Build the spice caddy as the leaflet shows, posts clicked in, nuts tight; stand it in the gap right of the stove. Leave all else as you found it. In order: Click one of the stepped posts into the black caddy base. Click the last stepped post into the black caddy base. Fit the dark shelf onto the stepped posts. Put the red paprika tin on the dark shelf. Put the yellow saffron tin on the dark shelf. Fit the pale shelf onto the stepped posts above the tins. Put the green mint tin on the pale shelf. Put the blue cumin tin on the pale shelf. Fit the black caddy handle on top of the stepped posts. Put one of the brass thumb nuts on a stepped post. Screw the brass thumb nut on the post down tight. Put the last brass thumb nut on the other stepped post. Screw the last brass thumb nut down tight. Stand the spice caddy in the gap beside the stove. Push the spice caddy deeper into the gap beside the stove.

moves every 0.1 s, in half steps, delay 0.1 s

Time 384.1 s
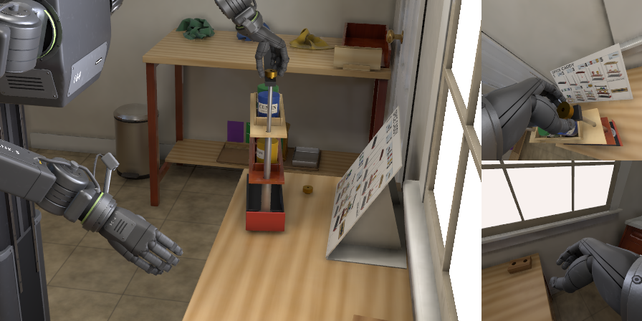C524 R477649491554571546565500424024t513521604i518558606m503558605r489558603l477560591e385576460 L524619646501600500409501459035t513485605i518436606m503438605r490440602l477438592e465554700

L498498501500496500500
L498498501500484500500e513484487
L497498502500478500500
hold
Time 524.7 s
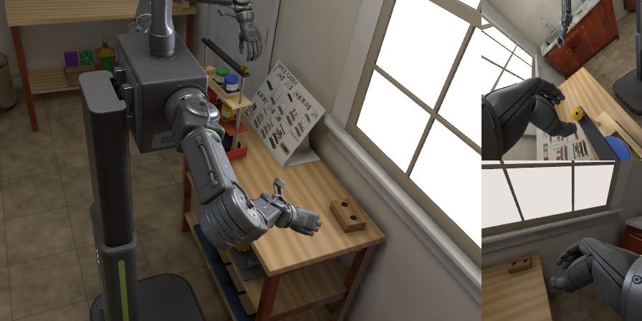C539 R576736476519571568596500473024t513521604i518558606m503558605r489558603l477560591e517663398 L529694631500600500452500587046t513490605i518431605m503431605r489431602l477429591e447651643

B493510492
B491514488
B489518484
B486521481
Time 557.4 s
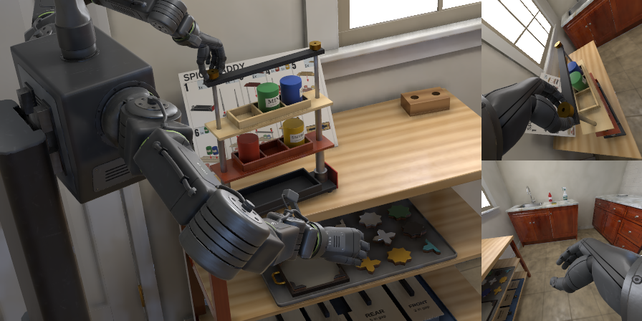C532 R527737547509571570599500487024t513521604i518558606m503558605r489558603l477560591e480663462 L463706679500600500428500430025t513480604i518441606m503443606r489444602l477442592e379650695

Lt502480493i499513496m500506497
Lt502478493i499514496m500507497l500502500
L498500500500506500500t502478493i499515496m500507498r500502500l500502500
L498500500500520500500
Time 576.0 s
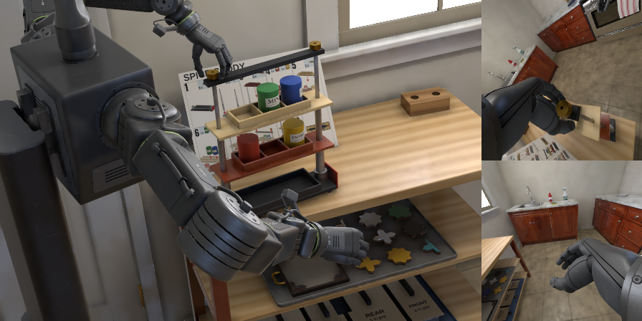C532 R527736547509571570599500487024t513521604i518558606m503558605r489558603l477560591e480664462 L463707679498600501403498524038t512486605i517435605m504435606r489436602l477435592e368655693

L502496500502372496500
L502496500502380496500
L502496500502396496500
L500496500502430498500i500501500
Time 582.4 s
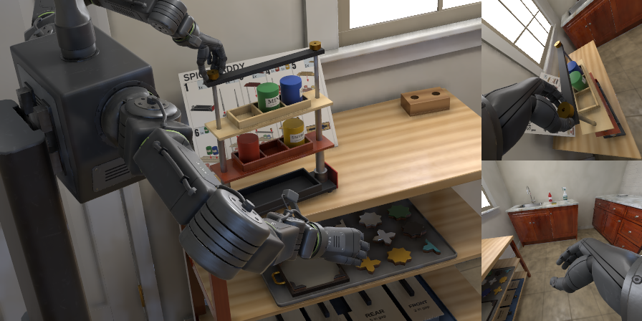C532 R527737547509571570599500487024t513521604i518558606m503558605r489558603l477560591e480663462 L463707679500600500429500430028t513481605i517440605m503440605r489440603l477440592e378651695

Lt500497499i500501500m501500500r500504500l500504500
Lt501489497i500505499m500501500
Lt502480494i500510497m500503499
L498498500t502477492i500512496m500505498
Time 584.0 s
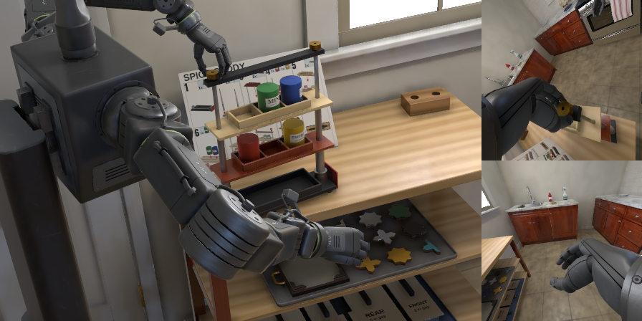C532 R527737547509571570599500487024t513521604i518558606m503558605r489558603l477560591e480663462 L463707679499600501411498546022t513477604i517441605m503443605r489448602l477446592e370655694

L498498496498622498500
L498498496498610498500
L498498496498584498500
L497498494500550498500t501480494m500506498
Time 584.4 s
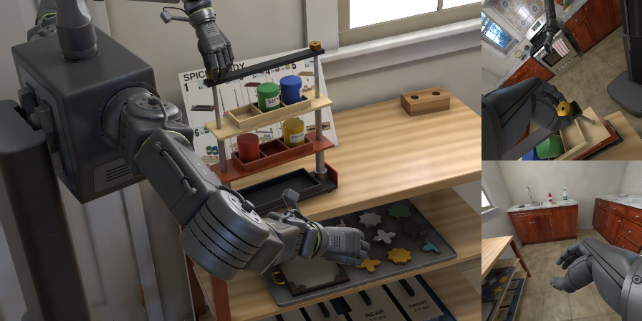C532 R527737547509571570599500487024t513521604i518558606m503558605r489558603l477560591e480664462 L464707679500600500459499591022t513477604i517441605m503443605r489448602l477446592e382653696

hold
L496498496500508500500
Lt502481494i500512497m500504499
Lt503482495i500511497
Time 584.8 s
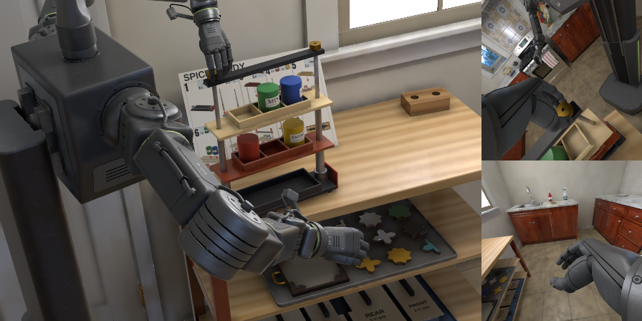C532 R527736547509571570599500487024t513521604i518558606m503558605r489558603l477560591e480664462 L463707679500600500473500596022t511478604i517442605m503443605r489448602l477446592e387653696

Lt503484495i500510497
L496498496502498500500t502488497i499508498m501503499
L496498498502492500500t500496499i500503499m500501499
L496498498500480500500t499500500i500499500m500499500r500499500l500499500
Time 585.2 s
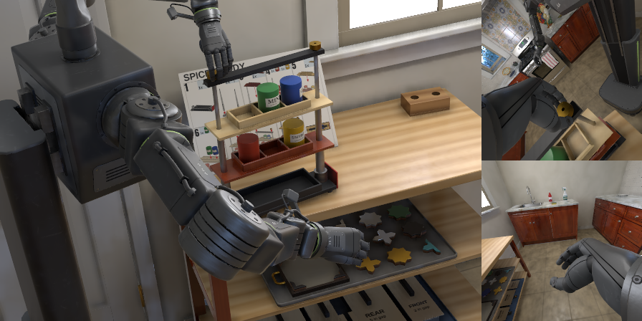C532 R527737547509571570599500487024t513521604i518558606m503558605r489558603l477560591e480664462 L464707679500600500473500596023t512478604i518442605m503443605r489448602l477446592e387653696

L496498498500456500500t500501500i500499500m500499500r500498500l500498500
L496500498500432500500t500501500i500498500m500498500r500497500l500497500e449502495
L496500500502406500500t501502500i500497500m500497500r500497500l500497500
L496498500500388500500t501506500i500494500m500494500r500493500l500493500
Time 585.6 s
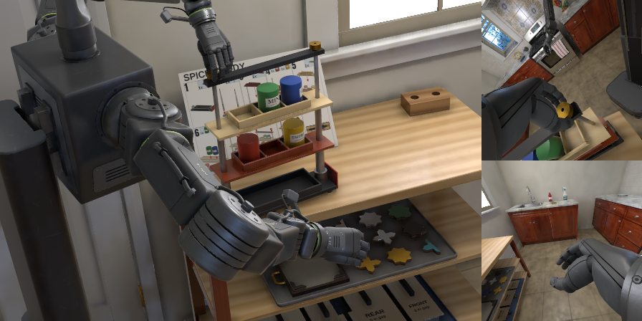C532 R527737547509571570599500487024t513521604i518558606m503558605r489558603l477560591e480664462 L463707679499600501449499586027t511480605i518440605m503441605r489446602l477443592e382653696

L498498498500378498500r500490500l500490500
L500496496500374498500t501504500i500498500m500497500l500492500
L500496496500372496500t501501500
L502496496500372496500i500501500l500499499
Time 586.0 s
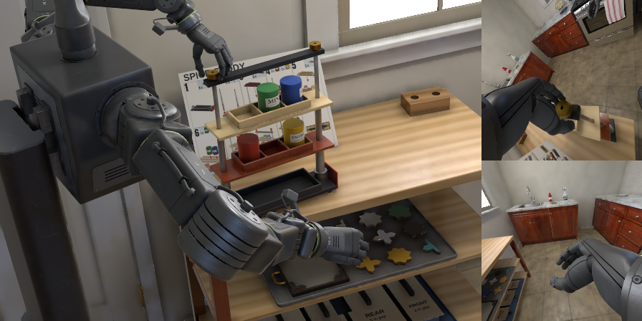C532 R527736547509571570599500487024t513521604i518558606m503558605r489558603l477560591e480664462 L463707679498600501406498533038t512486605i518435605m503436605r489436603l477434592e370655694

L502496498500370496500
L502496500500372496500
L502496500502380496500
L502496500502398496500e569466511
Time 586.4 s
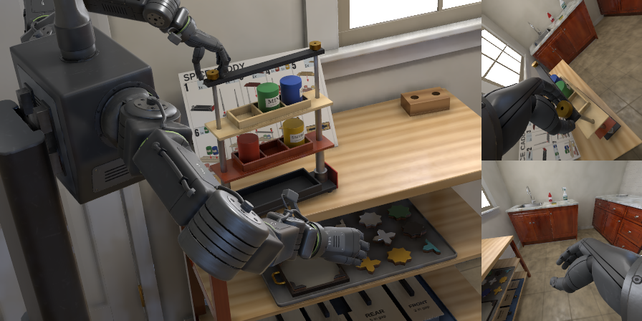C532 R527736547509571570599500487024t513521604i518558606m503558605r489558603l477560591e480664462 L463707679498600499407498462037t512486605i518436605m503436605r489435603l477433591e369655694

L500496502504430496500
hold
L496498500
hold
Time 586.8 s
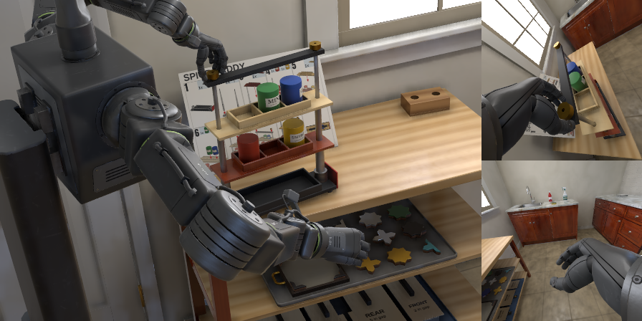C532 R528737547509571570599500487024t513521604i518558606m503558605r489558603l477560591e480664462 L464707679500600500428500431037t512486605i518436605m503436605r489435602l477433591e378651695

hold
hold
Lt500495500i500505500m500505500r500506500l500506500
hold
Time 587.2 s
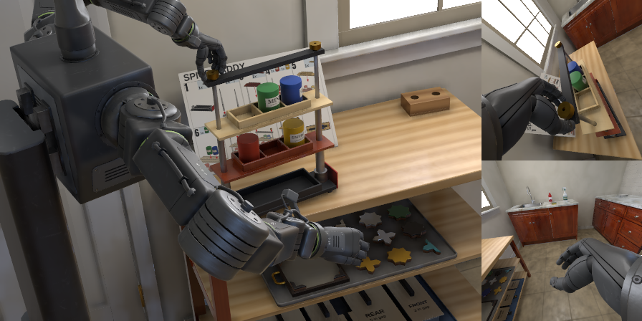C532 R527736547509571570599500487024t513521604i518558606m503558605r489558603l477560591e480664462 L463707679500600500429501430037t512486605i518436605m503436605r489435603l477433591e378651695

Lt500495500i500505500m500505500r500506500l500506500
Lt500495500i500505500m500505500r500505500l500505500
Lt500495500i500504500
Lt501492498i500505499m500501499r500504500l500504500
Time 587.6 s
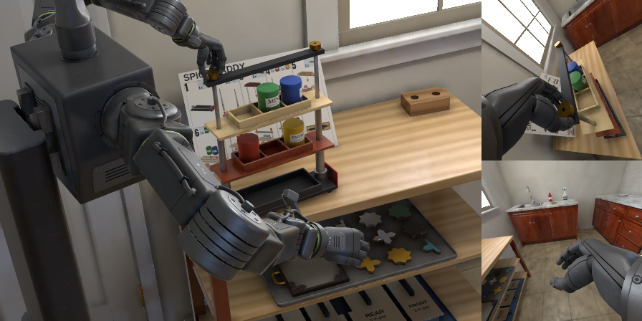C532 R527737547509571570599500487024t513521604i518558606m503558605r489558603l477560591e480664462 L463707679500600500428500430025t512480605i518441606m503443605r489444603l477442591e378650695

Lt502484495i499509497m501503498
Lt502477492i499513496m501505498
L498500500500506500500
L498500500500520500500t502478492i500514496m500506498r500502500l500502500
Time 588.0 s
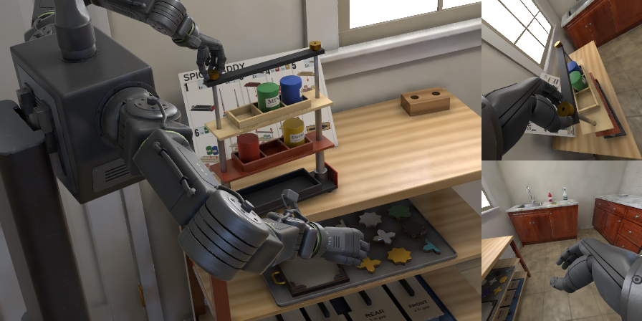C532 R527736547509571570599500487024t513521604i518558606m503558605r489558603l477560591e480664462 L463707679500600500428500430022t512478604i517442605m504443605r489446603l477444591e378651695

L498500500498540500500
L498500500498560500500
L498500500500582500500i499515496
L498500498500602500500
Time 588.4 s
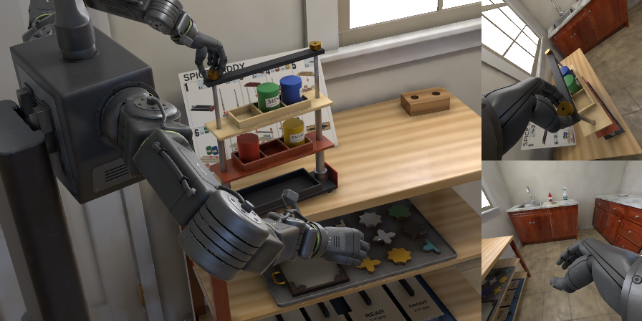C532 R527737547509571570599500487024t513521604i518558606m503558605r489558603l477560591e480664462 L463707679499600500414499449022t512477604i518442605m503443604r489448603l477446591e374653695

L498500498500616500500
L498500498500622498500
L498500500500624498500e512494503
L498498498500626498500
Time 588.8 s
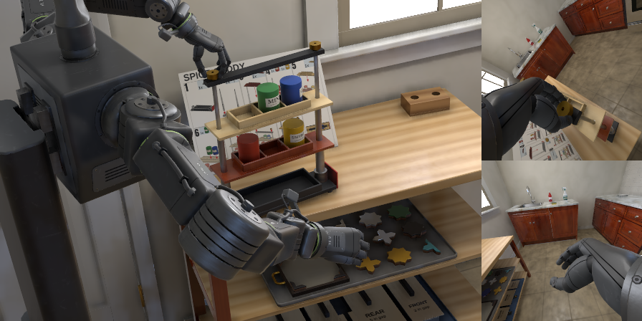C532 R527737547509571570599500487024t513521604i518558606m503558605r489558603l477560591e480664462 L463707679498600500401498512022t512477604i518441606m503443604r489448602l477446591e367656693

L498498498498626498500
L498500498498628498500
L498500496498622498500e588484513
L498498496498610498500t503480493
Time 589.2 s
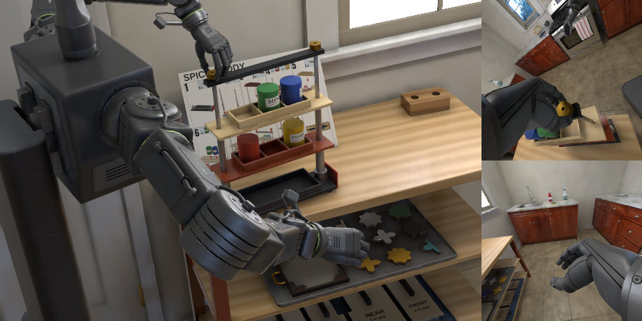C532 R527737547509571570599500487024t513521604i518558606m503558605r489558603l477560591e480663462 L463707679499600501433499574022t512477604i518441606m503443604r489448602l477446591e375654695

L498498496498584500500
L498498496498552500500
hold
hold
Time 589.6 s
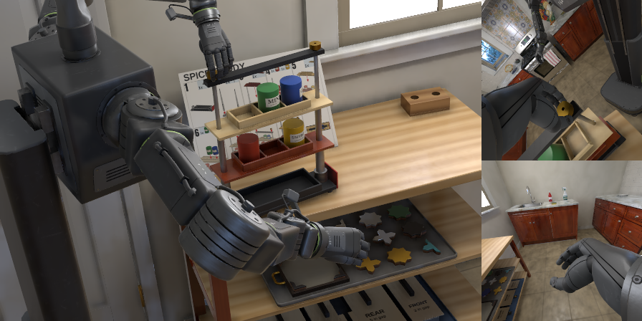C532 R527737547509571570599500487024t513521604i518558606m503558605r489558603l477560591e480664462 L464707679500600500472501596022t513477604i518442606m503443604r489448602l477446591e387652696

hold
Lt502481494i499514496m500505499
L496500496502498502500t501485496i500511497m500504499
L496500496502492502500t500495499i500504499m500501500
L496500498502482500500t501500500i500499500m500499500r500499500l500499500
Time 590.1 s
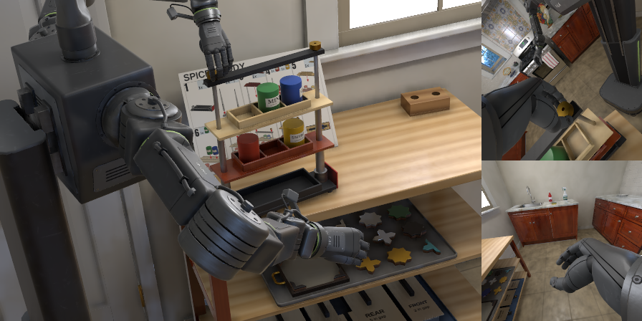C532 R527736547509571570599500487024t513521604i518558606m503558605r489558603l477560591e480664462 L464707679500600500473500596022t513478604i517442605m503443605r489448602l477446591e387652696

L496500498500458500500t500501500i500498500m500498500r500498500l500498500
L496500498500432500500t501501500i500498500m500498500r500497500l500497500
L496498500500406500500t501501500i500497500m500497500r500497500l500497500e429504491
L496498500500388500500t501505500i500495500m500494500r500493500l500493500
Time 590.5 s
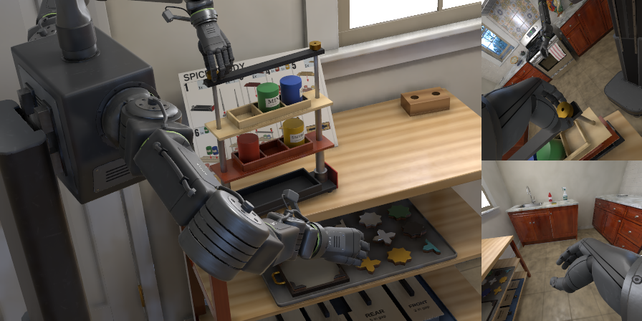C532 R527737547509571570599500487024t513521604i518558606m503558605r489558603l477560591e480664462 L463707679500600500455499589027t512480604i518440605m503441605r489446603l477444591e382653696

L498496498500376498500r500490500l500491500
L500498496500372498500t500504500i500498500
L499496494500372496500m501499500
L500496496500372496500
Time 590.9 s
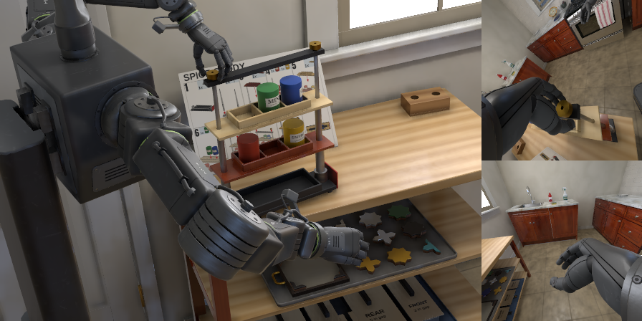C532 R527736547509571570599500487024t513521604i518558606m503558605r489558603l477560591e480663462 L463707679498600501409498541036t513485604i518435606m503436605r489437603l477435591e370654694

L502496498500372496500
L502496500500372496500
L502496500502382496500
L502494500502398496500
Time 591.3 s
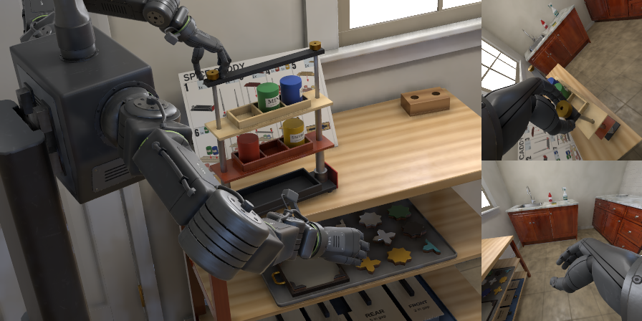C532 R527736547509571570599500487024t513521604i518558606m503558605r489558603l477560591e480663462 L463708679498600499404498471037t513485604i518435606m504436605r489435603l477434591e369655694

L500496500502430498500e553472509
L498496500502462498500
hold
L496500500
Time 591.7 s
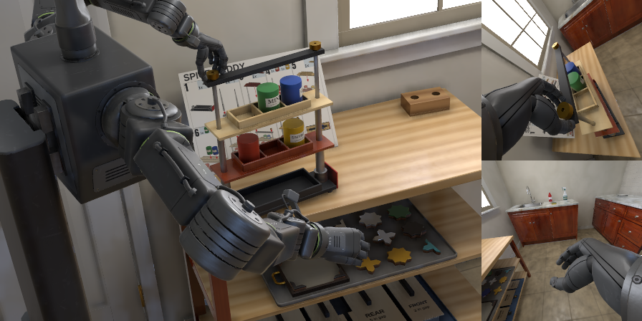C532 R527737547509571570599500487024t513521604i518558606m503558605r489558603l477560591e480663462 L464707679500600499427500431037t513485604i518435606m504436605r489435603l477434591e378651695

hold
hold
Lt500495500i500505500m500504500r500506500l500506500
hold
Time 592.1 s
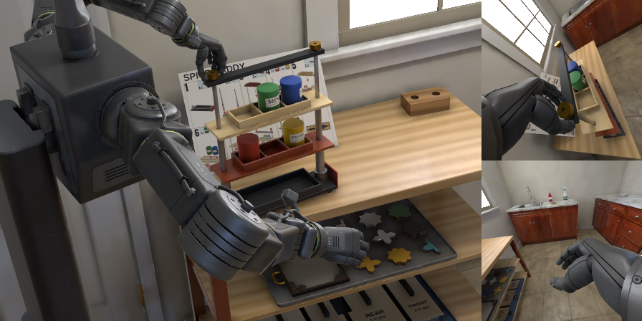C532 R527736547509571570599500487024t513521604i518558606m503558605r489558603l477560591e480663462 L463707679500600500429500430037t513485604i518435606m504436605r489435603l477434591e378650695

Lt500495500i500506500m500504500r500506500l500506500
Lt500496500i500506500m500504500r500505500l500504500
Lt500496500m500504500
Lt500501500i500502499m500502500
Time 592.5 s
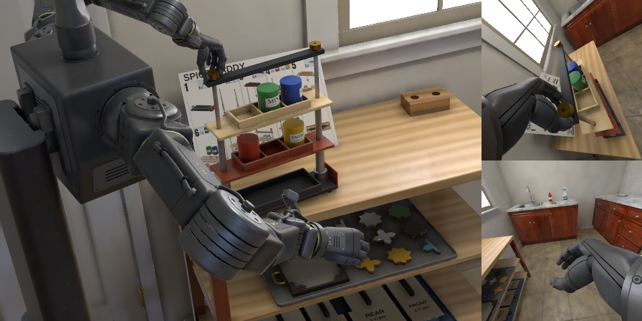C532 R527737547509571570599500487024t513521604i518558606m503558605r489558603l477560591e480663462 L463707679500600500429500430027t513480604i518441606m504440605r489442603l477441591e378650695

Lt500492498i500506498r500503500l500503500
Lt501483495i499511497m500502499
Lt502476492i499514496m500504498
hold
L498498500500508500500i500516496m500505499r500501500l500501500
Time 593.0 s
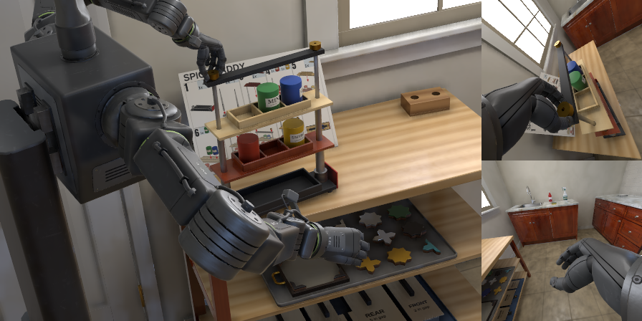C532 R527737547509571570599500487024t513521604i518558606m503558605r489558603l477560591e480663462 L463707679500600500429500430023t513478604i517442605m504443605r489447603l477445591e378650695

L498498500500520500500
L498500500500540500500
L498500500500560500500
L498500500500582500500t502481494i499513496
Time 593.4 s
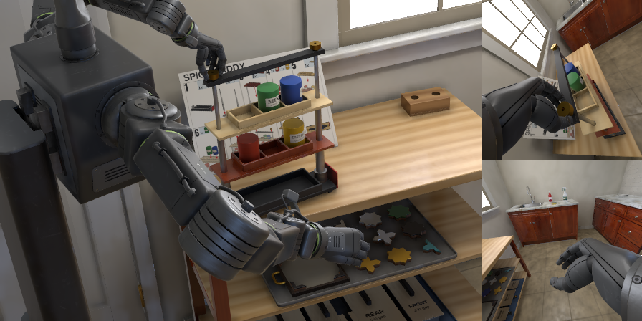C532 R527737547509571570599500487024t513521604i518558606m503558605r489558603l477560591e480663462 L463707679500600500422500437022t513478604i518442606m504443605r489447603l477446591e376651695

L498500500500602500500t502483495m500503499
L498500500500616500500t502485496i499512497
L498500500500622498500
L498500500500624498500e512496503
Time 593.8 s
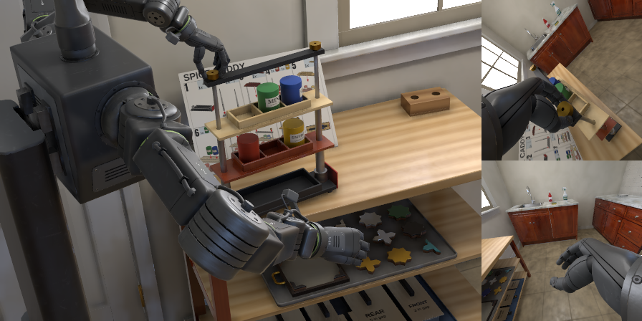C532 R527736547509571570599500487024t513521604i518558606m503558605r489558603l477560591e480663462 L463707679498600500401498486023t513478604i518442606m503443605r489448603l477446591e368655693

L498500500498626498500
L498498500498626498500t502484495i499514496
L498500498498628498500t502483495m500504499
L498500498498622498500i499515496e586486514
